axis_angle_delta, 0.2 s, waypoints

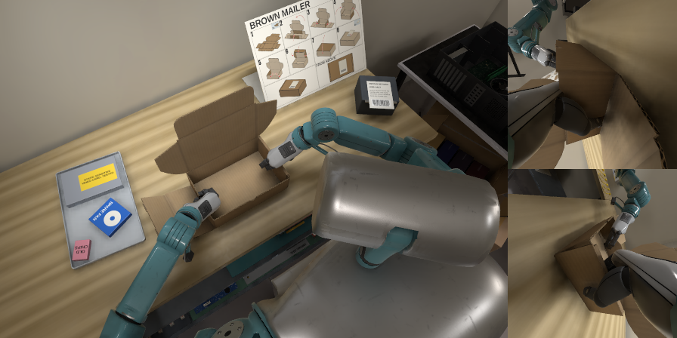R 498 -95 37, 42 1 -91, -1 100 1, 3, tips 15 39 122, 19 57 123, 7 57 123. L 515 144 22, 70 1 -72, -1 100 1, 0, tips 15 -39 124, 20 -50 126, 4 -51 125. Base. Camera 81 218 913, 42 -25 -87, -53 -85 -1

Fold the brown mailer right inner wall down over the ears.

right position: 0.2 -0.3 -0.6; rotation: -0.87 0.43 -0.22 0.6; gripper: 0.0; thumb: 0.0 0.9 -0.3; index: 0.2 -0.6 -0.2; middle: -0.2 -1.0 -0.5
left position: -0.1 0.1 -0.1; rotation: -0.39 -0.65 -0.66 1.6; thumb: 0.0 0.1 0.0; index: 0.1 -0.1 0.0; middle: 0.0 -0.1 0.0
